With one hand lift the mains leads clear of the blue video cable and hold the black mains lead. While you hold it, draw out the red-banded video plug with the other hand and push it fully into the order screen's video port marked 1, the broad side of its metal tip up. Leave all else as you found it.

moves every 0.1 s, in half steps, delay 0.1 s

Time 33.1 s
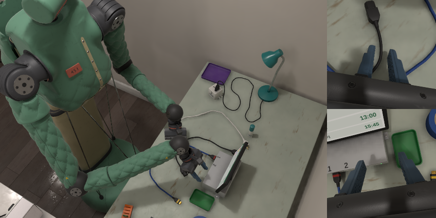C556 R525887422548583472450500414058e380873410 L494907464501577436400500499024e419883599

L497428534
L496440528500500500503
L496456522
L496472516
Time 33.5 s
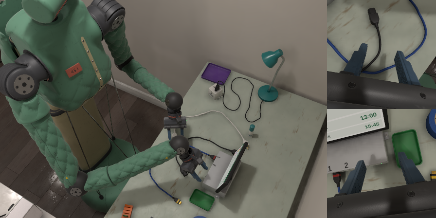C556 R525887422548583472450500414058e380873410 L494892471501577436400500498050e421881604

L498486507
L498494501
hold
hold
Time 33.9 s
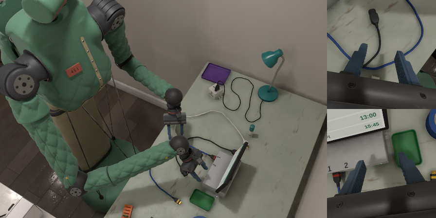C556 R525887422548583472450500414058e380873410 L494889473501577436400500499050e421881606

hold
hold
hold
hold
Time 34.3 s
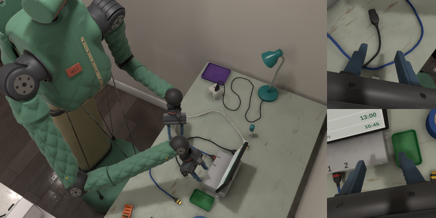C556 R525887422548583472450500414058e380873410 L494889473501577436400500499050e421881606

hold
hold
hold
hold
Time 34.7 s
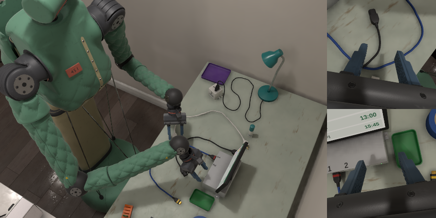C556 R525887422548583472450500414058e380873410 L494889473501577436400500499050e421881606

done
